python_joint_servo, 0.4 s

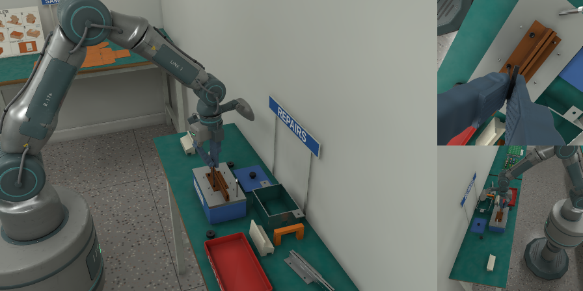R joints -18 29 106 0 45 80, 532 158 171, 0 0 -100, 89 46 0, 3. Torso joints 195. Base. Camera 438 -901 898, 9 84 -53, 99 -13 -3
arm.servo_j([-0.308, 0.501, 1.855, -0.007, 0.781, 1.404])
arm.gripper.move(0.003)
torso.move(0.195)
base.move(0.000, 0.000, 0.000)

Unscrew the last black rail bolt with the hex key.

arm.servo_j([-0.310, 0.509, 1.842, -0.018, 0.797, 2.305])
arm.gripper.move(0.000)
